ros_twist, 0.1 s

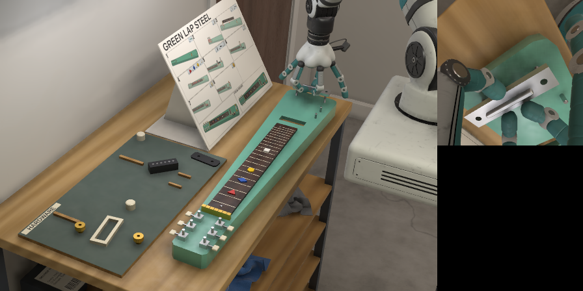R 431 -433 68, 0 1 -100, 0 100 1, 24, tips 0 -21 133, 89 -29 145, 12 15 132, -12 15 133, -100 -33 140. Base. Camera -56 1243 976, 35 -77 -54, -90 -44 4

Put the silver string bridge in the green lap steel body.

twist: {linear: {x: 0.007, y: 0.004, z: -0.012}, angular: {x: 0.15, y: -0.04, z: 0.00}}
gripper: {position: 0.009}
thumb: {thumb_x: 0.000, thumb_y: 0.000, thumb_z: 0.000}
index: {index_x: 0.000, index_y: 0.000, index_z: 0.000}
middle: {middle_x: 0.000, middle_y: 0.000, middle_z: 0.000}
ring: {ring_x: 0.000, ring_y: 0.000, ring_z: 0.000}
little: {little_x: 0.000, little_y: 0.000, little_z: 0.000}
cmd_vel: {linear: {x: 0.000, y: 0.000}, angular: {z: 0.00}}
